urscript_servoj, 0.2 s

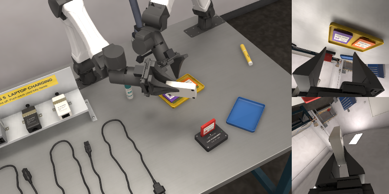R joints 6 0 131 -41 51 19, 485 -136 212, 70 71 0, -67 67 32, 18. L joints 63 30 82 54 126 71, 323 -67 68, 61 8 -79, -21 98 -6, 75. Camera 1063 -492 918, -62 27 -73, 50 86 -11
servoj([0.1042, -0.0072, 2.2900, -0.7081, 0.8855, 0.3248]) # right
rq_move(194) # right
servoj([1.0939, 0.5178, 1.4291, 0.9395, 2.1924, 1.2433]) # left
rq_move(0) # left

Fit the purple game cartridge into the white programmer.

rq_move(228) # right
servoj([1.1273, 0.5523, 1.4259, 0.9293, 2.2434, 1.2080]) # left
